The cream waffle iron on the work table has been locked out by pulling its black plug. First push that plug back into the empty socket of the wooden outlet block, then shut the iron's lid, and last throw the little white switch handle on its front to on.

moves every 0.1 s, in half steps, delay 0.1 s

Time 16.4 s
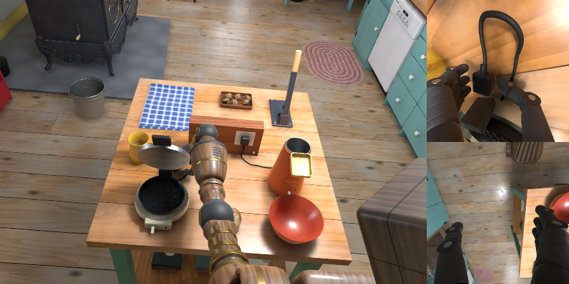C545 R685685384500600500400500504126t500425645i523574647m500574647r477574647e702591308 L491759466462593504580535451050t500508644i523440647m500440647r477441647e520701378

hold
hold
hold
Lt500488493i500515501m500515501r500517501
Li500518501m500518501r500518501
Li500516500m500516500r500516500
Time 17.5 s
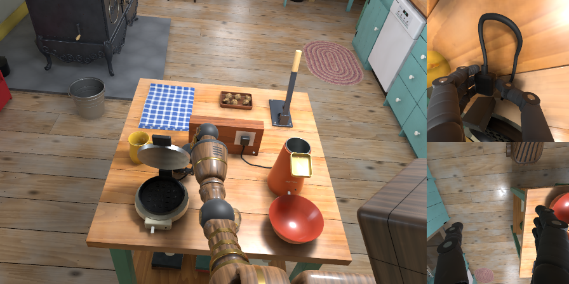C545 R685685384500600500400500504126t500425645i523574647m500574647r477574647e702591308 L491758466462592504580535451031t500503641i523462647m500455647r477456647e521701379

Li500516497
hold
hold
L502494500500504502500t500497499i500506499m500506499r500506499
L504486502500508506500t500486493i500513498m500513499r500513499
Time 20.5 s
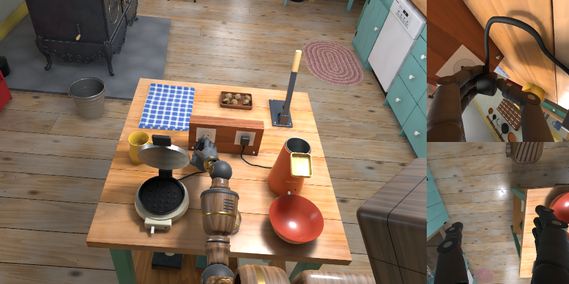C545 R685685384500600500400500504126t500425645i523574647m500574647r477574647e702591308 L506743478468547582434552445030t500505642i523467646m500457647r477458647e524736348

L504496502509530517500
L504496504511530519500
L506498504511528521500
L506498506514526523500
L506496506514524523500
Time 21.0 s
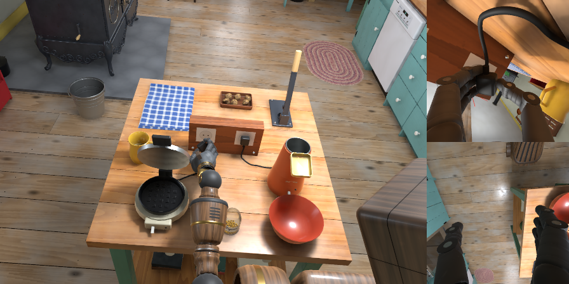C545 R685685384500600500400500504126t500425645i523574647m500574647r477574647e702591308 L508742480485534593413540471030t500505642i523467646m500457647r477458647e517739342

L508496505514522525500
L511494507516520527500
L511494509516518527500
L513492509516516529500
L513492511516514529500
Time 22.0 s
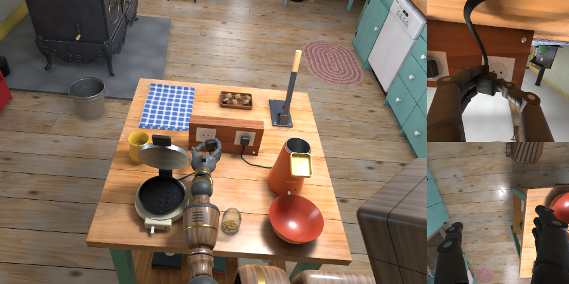C545 R685685384500600500400500504126t500425645i523574647m500574647r477574647e702591308 L513740484504507600400501504030t500505642i523467647m500457647r477458647e514739341

hold
hold
Lt500503501i500501500m500516500r500516500
Lt500504502i500501500
Lt500504502
Lt500498500i499497500r500511499
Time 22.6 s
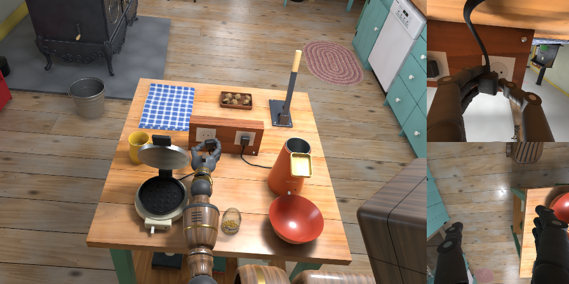C545 R685685384500600500400500504126t500425645i523574647m500574647r477574647e702591308 L513740484504507600400500504032t500510644i523469646m500460647r477462648e514739341

Lt500491497i498495501m501511499r501510499
Lt500484493i497495500m501511499r501510499
Lt500478489i497497500m502512499r502511499
hold
Lt500492497
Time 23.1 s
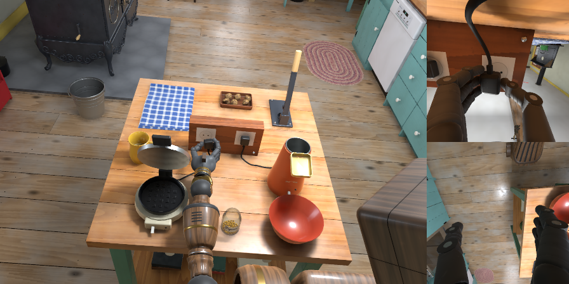C545 R685685384500600500400500504126t500425645i523574647m500574647r477574647e702591308 L513740484504507600400500504031t500511645i523467646m500463648r477465648e514739341

Lt500489495i501500500r500514498
Lt500486493i501501500
Lt500482490
Lt500490494i500505500m500508498r500508498
Lt500493494i500508500m500518498r500519497
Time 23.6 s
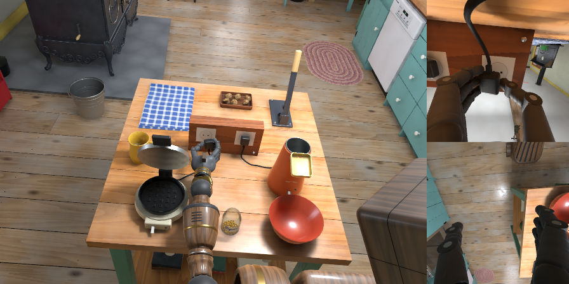C545 R685685384500600500400500504126t500425645i523574647m500574647r477574647e702591308 L513740484504507600400500504031t500510644i523467646m500462648r477464649e514739341

Lt500497496i500511500
Lt500499496i500512499
Lt500496497
Lt500492498i500504499m500513498r500514497
Lt500486498i500497499m500513497r500513497
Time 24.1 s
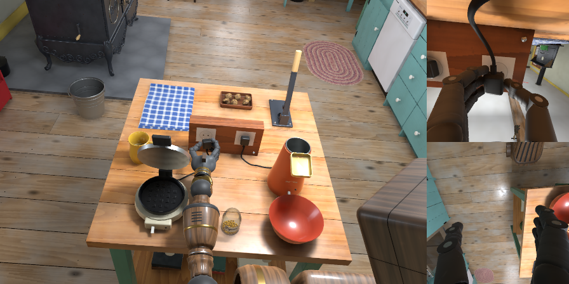C545 R685685384500600500400500504126t500425645i523574647m500574647r477574647e702591308 L513740484504507600400500504031t500519644i523476647m500470648r477472648e514739341

hold
hold
L500498500500500502500i500495501
Li500491502
Li500488502
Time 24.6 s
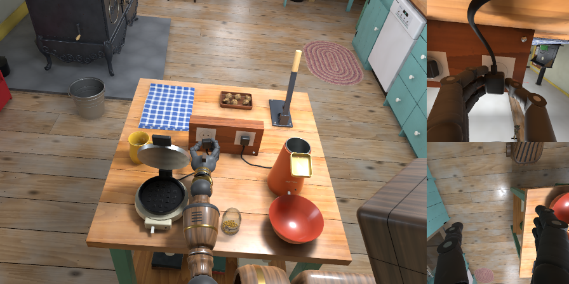C545 R685685384500600500400500504126t500425645i523574647m500574647r477574647e702591308 L513740485504507600400500504031t500519646i523474646m500471648r477473648e514739341

Li500490501
Lt500489497i500499500m500509498r500509498
Lt500496499i500504499m500503499r500503499
L500498502500502502500t500501500m500499500r500499500
L498498504500504504500t500502500m500499500r500499500
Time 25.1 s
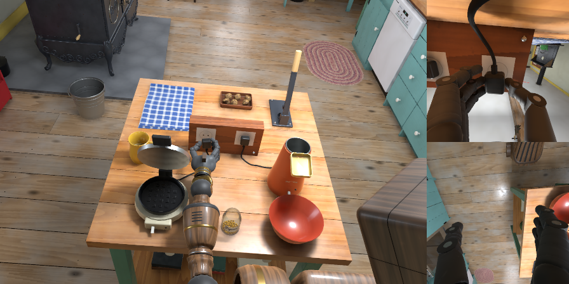C545 R685685384500600500400500504126t500425645i523574647m500574647r477574647e702591308 L513740485504507600400500504032t500520647i523465647m500470648r477473648e514739341

L496500506498506506500i500503500
L496502506498506506500i500505501
L497498508500506506500
L497498508500506506500i500504500r500502500
L498498506500506506500
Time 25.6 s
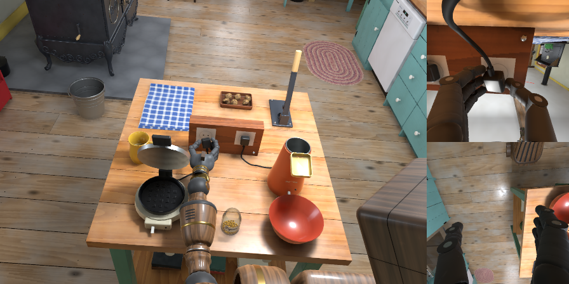C545 R685685384500600500400500504126t500425645i523574647m500574647r477574647e702591308 L513740487508508599401495509037t500522647i523470648m500468649r477472649e512737343

L498498504500504504500t500498499i500503499
L498498502500504504500
hold
Li500502500
Lm500502499
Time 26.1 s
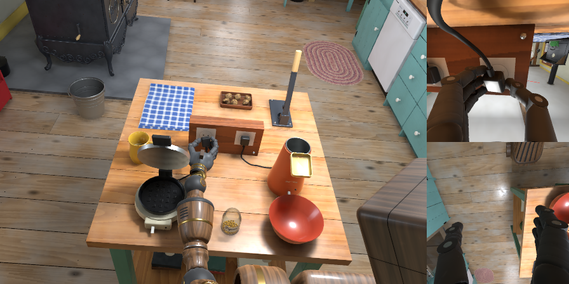C545 R685685384500600500400500504126t500425645i523574647m500574647r477574647e702591308 L512740488512508599401491513036t500522646i523473647m500468649r477472649e511736344

Lr500502499
Lt500498499
hold
Lt500497500m500502500r500502500
Lt500497500m500503500
hold
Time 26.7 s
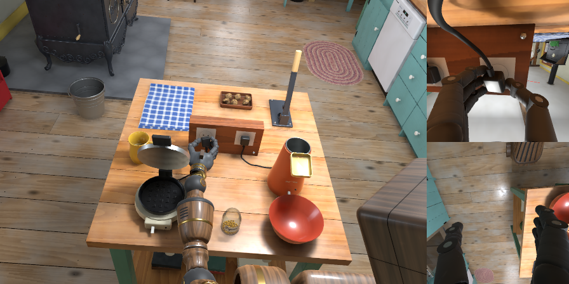C545 R685685384500600500400500504126t500425645i523574647m500574647r477574647e702591308 L512740488512508599401491513036t500522646i523473647m500468648r477473648e511736344

hold
hold
hold
L500496500500502502500t500496499
L502492500502502506500i500501500
L502490502505504510500
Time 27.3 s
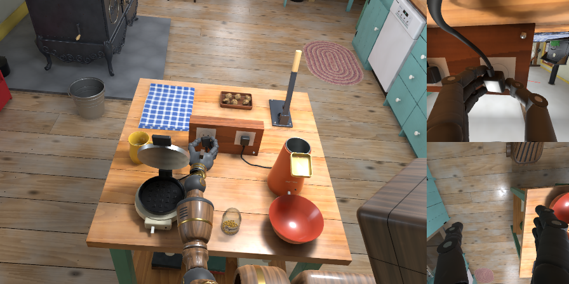C545 R685685384500600500400500504126t500425645i523574647m500574647r477574647e702591308 L512739488512508599401490513036t500522647i523473647m500469648r477473648e511736345

L502492502505504510500
L502490502505504508500
L502492504502504506500
L500494506500502504500i500501500r500503500
L500498506t500496499m500504499
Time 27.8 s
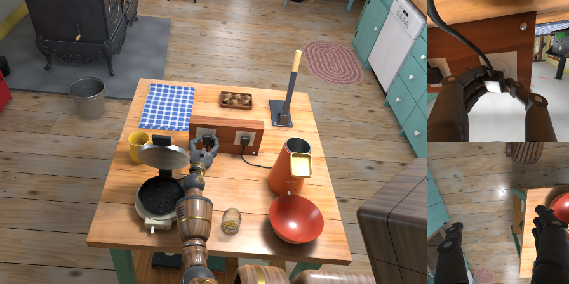C545 R685685384500600500400500504126t500425645i523574647m500574647r477574647e702591308 L513737489515505599403482516036t500522646i523473647m500468648r477473648e510735346

L500500506
hold
L500498502
hold
hold
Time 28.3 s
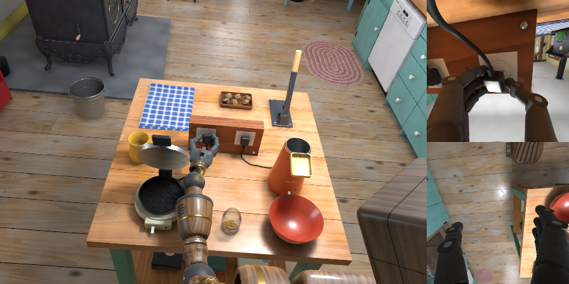C545 R685685384500600500400500504126t500425645i523574647m500574647r477574647e702591308 L513737490515506599403482516035t500522646i523473647m500469648r477473649e511734347

Lt500495499
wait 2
L500500500r500503499
hold
L500502500
L500504500498500498500
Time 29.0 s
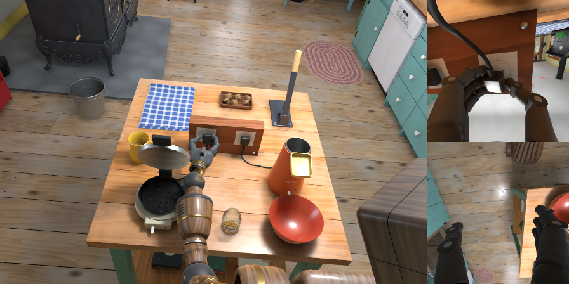C545 R685685384500600500400500504126t500425645i523574647m500574647r477574647e702591308 L513737490515506599403482516035t500522646i523473647m500469648r477473648e511734347

L498504502496500498500i500500499r500502499
L498504502496500498500m500504500
L498506502496500496500i500499500
L500506502496500496500
L500506502496500498500r500502500
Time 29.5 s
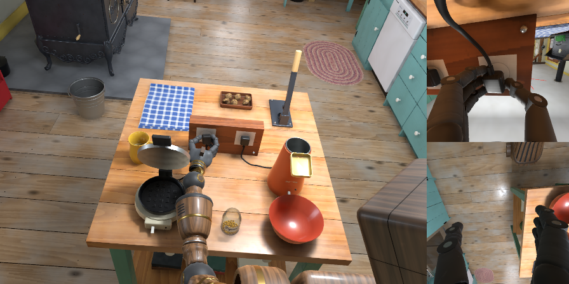C545 R685685384500600500400500504126t500425645i523574647m500574647r477574647e702591308 L513738490515508599403484516035t500521646i523473647m500468648r477473648e511734348

L498506504494500498500i500501500m500505499
Li500503500
L498506502496500498500i500504500
Lt500497499i500504500m500506499r500503500
L498506502498500498500
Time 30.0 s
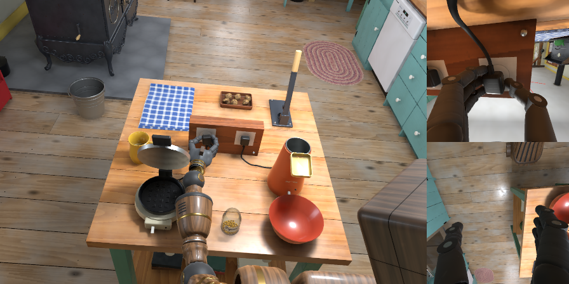C545 R685685384500600500400500504126t500425645i523574647m500574647r477574647e702591308 L513739490515511598402487517035t500521646i523474647m500468648r477473648e510734348

Li500504500
Lt500497499m500506499
hold
Lt500498499i500504499
Lm500506499
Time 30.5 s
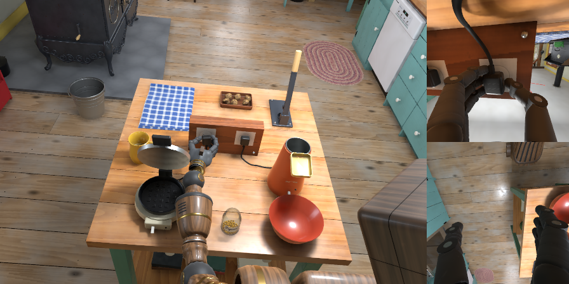C545 R685685384500600500400500504126t500425645i523574647m500574647r477574647e702591308 L513739491515512598402488517035t500521646i523476648m500468648r477473648e510734348

Li500504499
L498502502500500502500i500504499
L498502502500500504500t500497500
L498500502502502506500i500504499
L498500500502502506500
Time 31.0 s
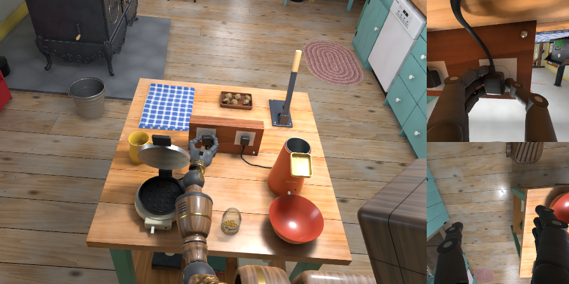C545 R685685384500600500400500504126t500425645i523574647m500574647r477574647e702591308 L513739491515511598402486517035t500522646i523477647m500469648r477474648e510734348

L498500500502500506500m500505500
L500500502502502506500
L500500502502502506500
hold
Lr500501500
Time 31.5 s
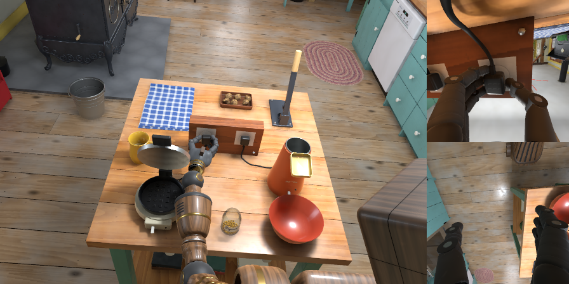C545 R685685384500600500400500504126t500425645i523574647m500574647r477574647e702591308 L513739491516510598404480518035t500522647i523477647m500470648r477474648e510733348

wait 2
Lt500503500i500500501m500515498r500515497
Lt500505500i500500501r500516497
Lt500505499i500501499r500513497
Lt500501499i500500499
Lt500496499r501508498
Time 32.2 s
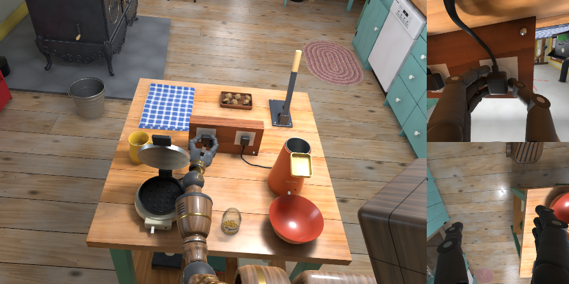C545 R685685384500600500400500504126t500425645i523574647m500574647r477574647e702591308 L513739491517510598404480518034t500528647i523478648m500476648r477481648e510734348

Lt500491499m501508499r501508498
hold
Lt500495500
Lt500493500
Lt500491499
Lt500488498
Lt500486497
Lt500484495
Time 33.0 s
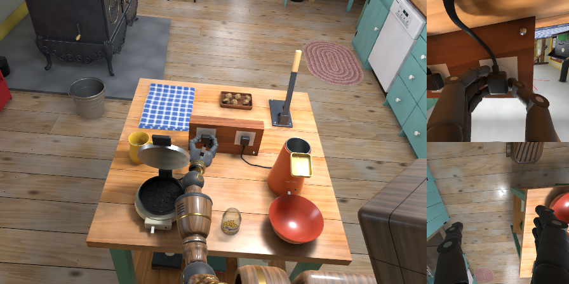C545 R685685384500600500400500504126t500425645i523574647m500574647r477574647e702591308 L513739491517510598404480518033t500526648i523477647m500476649r477481648e510734348

L498498504
L501500508
L503500512
L503500518t500500499
L504500524
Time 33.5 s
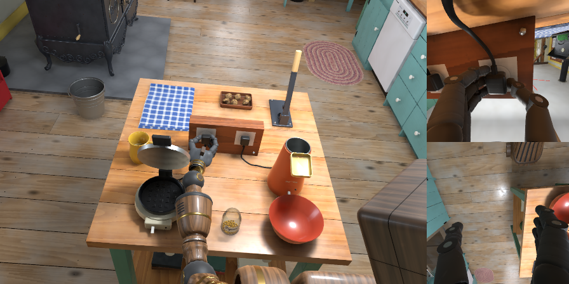C545 R685685384500600500400500504126t500425645i523574647m500574647r477574647e702591308 L513739491516510598404480518032t500524647i523477647m500474649r477479649e511733349

L504500528500498500500
L500500528t500496500
L500500532t500493500
L500500536t500491501
L503500538
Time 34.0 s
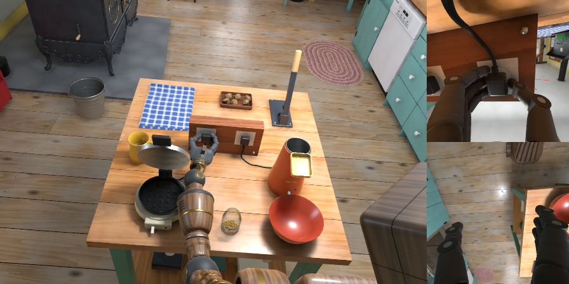C545 R685684382500600501400500504126t500425645i523574647m500574647r477574647e702591308 L513740493515509598403480517032t500526646i523477647m500476649r477481648e512731352

R499504514
hold
L506500532
R501506514 L506500522
L505500514
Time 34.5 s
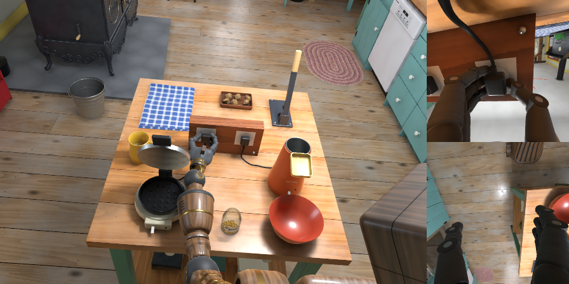C545 R685684382500600501400500503126t500425645i523574647m500574647r477574647e702591308 L513739493514508599403480515032t500523646i523477647m500473649r477478648e512731352

L505500508
hold
L503500508
hold
hold
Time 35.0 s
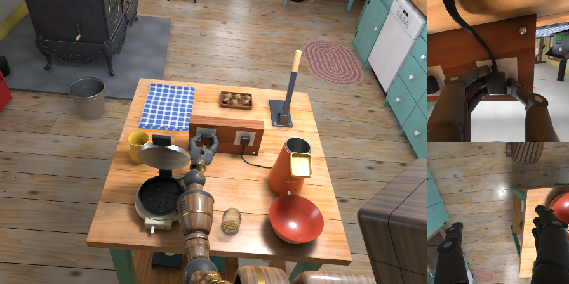C545 R685685384500600500400500504126t500425645i523574647m500574647r477574647e702591308 L513740493514509599403480516032t500525648i523477647m500475649r477480648e512732351

L501500512500502500500
L503502514502500500500
R500500504 L506502522502500500500
R499502510 L502502528502500500500
R499504514 L502502530
